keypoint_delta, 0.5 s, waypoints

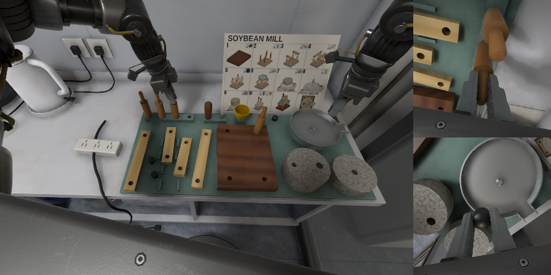R 385 417 397, -1 100 0, 53 0 85, 22. L -122 482 509, 21 98 -1, 2 0 100, 13. Base. Head 12 55. Camera 1378, 0 82 57, 100 0 0

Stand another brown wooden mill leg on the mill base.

R500500500512500518489500481 L511460491500501486500501512
